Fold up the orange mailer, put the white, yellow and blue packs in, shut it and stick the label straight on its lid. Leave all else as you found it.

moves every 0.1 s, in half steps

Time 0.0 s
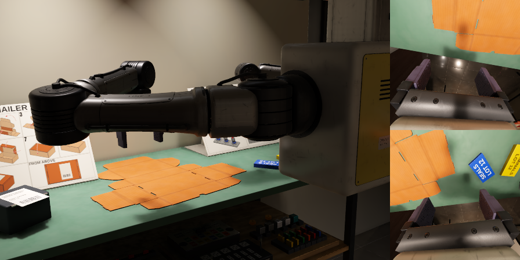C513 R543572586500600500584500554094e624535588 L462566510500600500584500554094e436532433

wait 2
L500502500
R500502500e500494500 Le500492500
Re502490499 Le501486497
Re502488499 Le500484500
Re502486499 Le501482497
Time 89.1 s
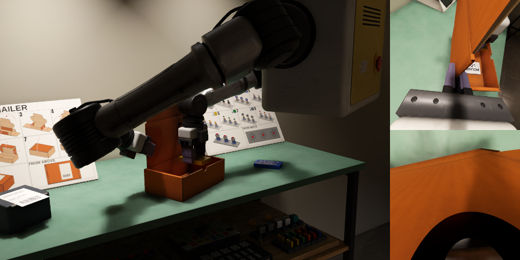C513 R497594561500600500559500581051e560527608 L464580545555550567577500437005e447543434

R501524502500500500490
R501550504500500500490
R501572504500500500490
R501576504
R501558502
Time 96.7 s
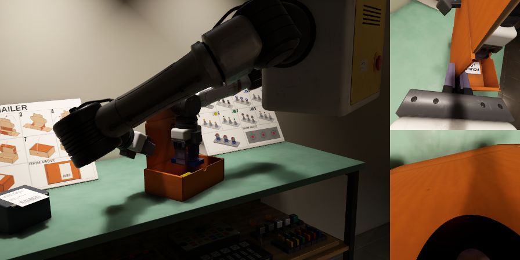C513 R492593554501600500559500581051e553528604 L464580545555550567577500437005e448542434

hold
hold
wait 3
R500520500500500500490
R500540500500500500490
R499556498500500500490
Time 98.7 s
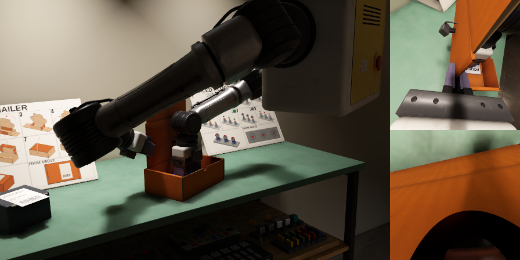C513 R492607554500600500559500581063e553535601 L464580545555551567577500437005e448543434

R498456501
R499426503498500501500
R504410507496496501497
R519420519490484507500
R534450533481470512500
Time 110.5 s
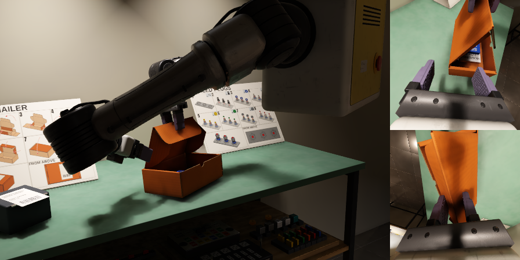C513 R482567556517598488420520556032e545510604 L456580534550550571582500443080e448541421

R536536480531500543496 L456500434503500501460e504488446
R534540481531500543500 L476496459508496512460
R532542481531500543500 L502492487514492525460
R528544483530498541500 L515490500518490530500
R524544484530498541500 L515490501518490530460
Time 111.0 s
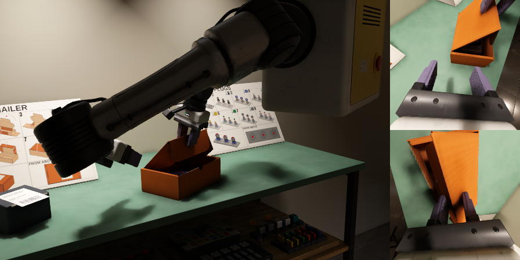C513 R491576551478596516422472556031e550514606 L450579523541550576583514446069e449539409

R519542488527500540500e494538487 L513488500518490530463
R515538489524500536500 L513488500518490530500
R512534492522498531500 L513488500518490530500
R510530493518498524535 L515488501518490530500
R508518493501500502500 L515488500517492528500
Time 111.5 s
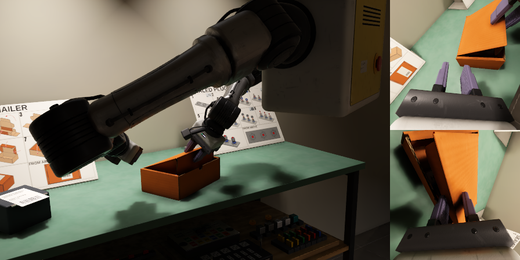C513 R496586548447576537438435544031e549525602 L454575523518544588578548460028e450536403

R508504493485500480500 L515488500519492527500
R509500495479500469500 L515488501520492529500
R511502494479500469500 L515488501518490530500
R514504491478500469500 L515488500518490530500
R515506489478500469500e501486504 L512488498518490530500
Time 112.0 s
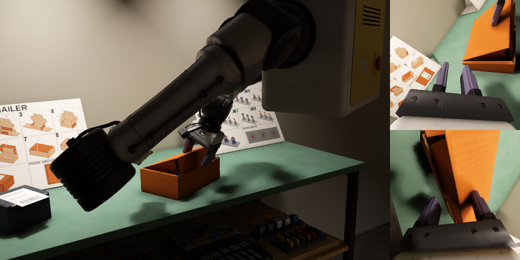C513 R499587546467591523425460553066e550523604 L458572523501530595565572476028e460550398

R515510489478500469500 L508490498514492523500
R515514489481500473500 L506494498509494516500
R512520492484500476500
R508524493485500480500 L502498499
R503526497489500485500
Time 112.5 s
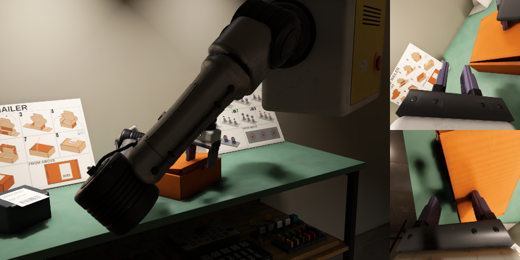C513 R502591543490599507419488557066e551522605 L460570523493523597556581485028e468558396

R502526499493500490500
R500520500
R500508500
R499486503
R497466511503500501460
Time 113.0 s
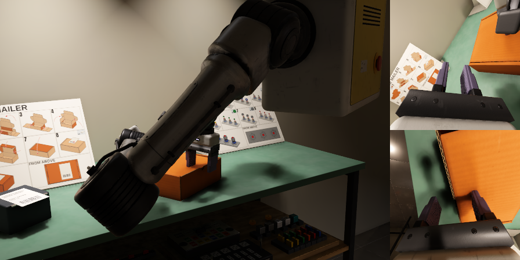C513 R502594543494600504418493557065e551524604 L460570523493523597556581485028e468558396

R493448542507500508460
R486444574511500515460
R482448600513500521500e552448538
R480456607516500522460
R484468589514500517460
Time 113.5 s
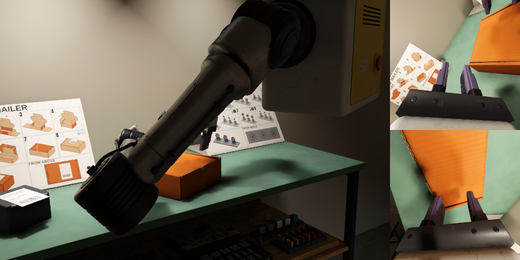C513 R498581563480597514421476556043e562512613 L460570523494523597556581485028e468558396

R490480560508500512460
R495490529504500507466
hold
hold
hold
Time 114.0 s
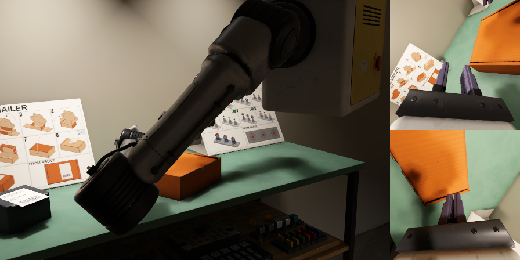C513 R497578571475595517422469555000e567510615 L460570523493523597556581485028e468558396

hold
hold
L501500502
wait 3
R498500501 L497502499
L493506498499498503500
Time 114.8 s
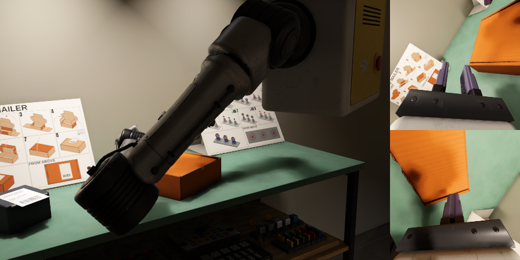C513 R497578571475595518422469555000e567510615 L460570523494523597556581485028e468558396

L487512492495494504500
L479520486491490505500e503498491
L466526479490486507500e498492488
L455532472486484509500e500490485
R500500500 L446538463485480511500e503490482
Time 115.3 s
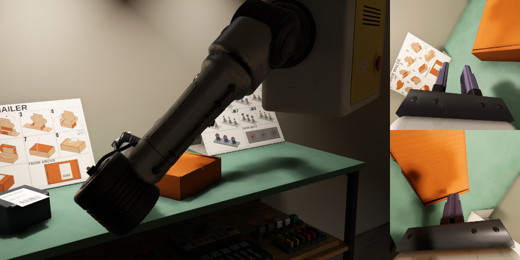C513 R497578571475595518422469555000e567510615 L453576519483530594553583483028e468557394

L437538455483474514500e503490478
L431536449484472516500e503490478
L425530444485470519500e505488477
L421524437488466523500e505486475
L424516432491466524500e505484475
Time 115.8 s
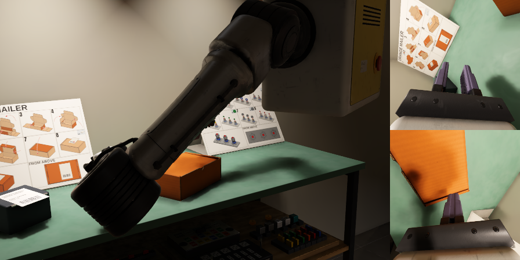C513 R497578571475595518422469555000e567510615 L434585504454537581544589485028e469554388

L425508432493468525500e505484475
L428496433497470528500e503484478
L435488435501472529500e503484478
L444480438503476528500e504484480
L453476444505480528500e504486480
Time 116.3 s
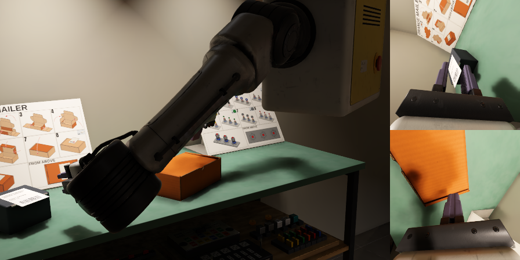C513 R497578571475595517422469555000e567510615 L416583487427523564523597492028e470549382

L464474453507484527500e503488484
L473474460506490525500e502488487
L479476469505492522500e502488487
L484482476505494515500e501492491
L491486484504498511500
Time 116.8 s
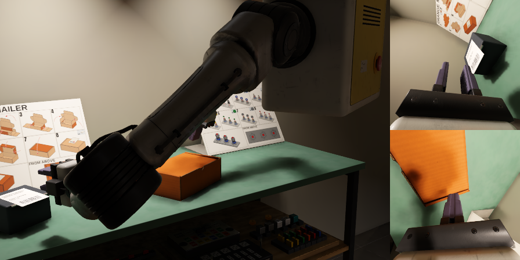C513 R497578571475595517422469555000e567510615 L409577477418504558504600498028e471546378

L495492491502500508500
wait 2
L500500500
hold
L500502500
R503500510 L497516503
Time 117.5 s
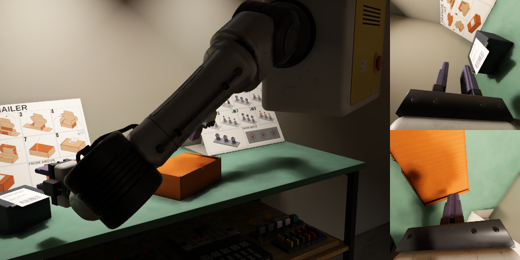C513 R497578571475595518422469555000e567510615 L408576475418500557500600500028e471546377

R507500521 L492534507
R509500529 L483560512
R509500527 L474578517500498500492
R506500519 L466568524
L462542527
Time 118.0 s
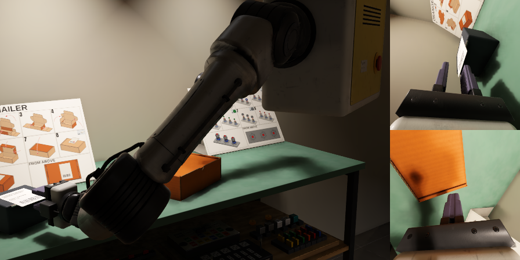C513 R499578577475595518422469555000e572509617 L402591479418500557500600500028e473556387

R498500501 L467518521
L476504512
L489500506
hold
hold
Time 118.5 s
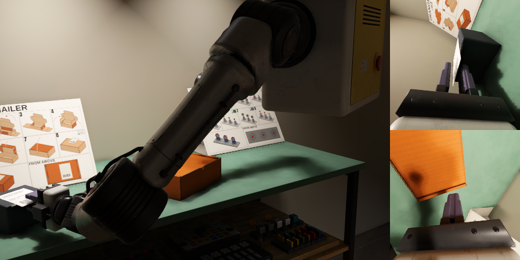C513 R499578577475595518422469555000e572509617 L397593483418500557500600500020e471559392

L502500499500500500480
hold
L500500500
hold
hold
hold
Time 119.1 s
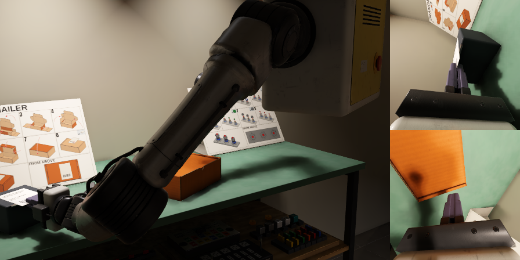C513 R499578577475595518422469555000e572509617 L397593483418500557500600500000e471559392

hold
hold
Le493492498
L500488500
L502472499
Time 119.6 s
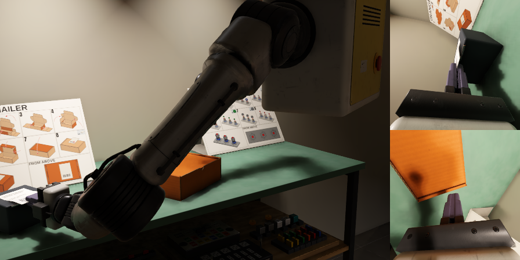C513 R499578577475595518422469555000e572509617 L397591483418500557500600500000e470558391

L506454500
L514444504
L535452523
L560472544
L582492558
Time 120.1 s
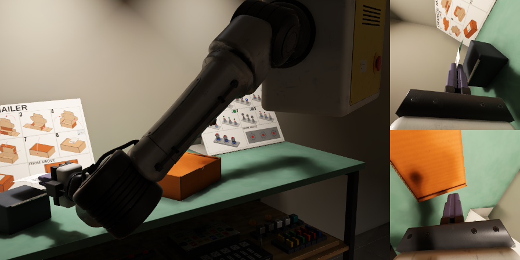C513 R498578577475595517422469555000e572509617 L404581487418500557500600500000e470555389

L589500562e513532527
L590502564
L590500565
L592502565
L592502565
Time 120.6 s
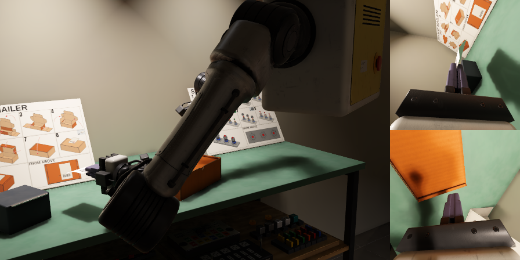C513 R499578577475595518422469555000e572509617 L431581506417500556500600500000e476566398

L590500564e525542553
L590500564
L590500564
L592502565499502498500
L592502565
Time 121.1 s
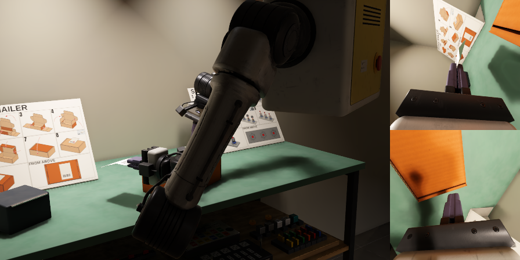C513 R499578577475595518422469555000e572509617 L456581523418501557500600500000e485578413

L590502564e543536568
L590502564e545532569
L590500565e550528572
L594502564e557524572
L594502562e559520571
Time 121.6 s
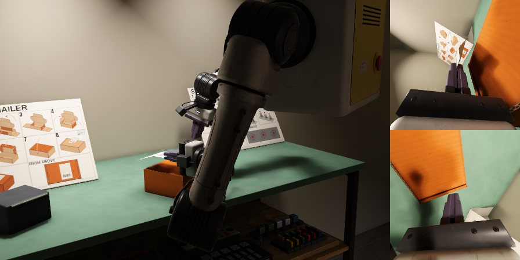C513 R499578577475595518422469555000e572509617 L480581540418500557500600500000e498586432

L591502561e559516571
L587502560e558510570
L569500551
L549500535
L524500515
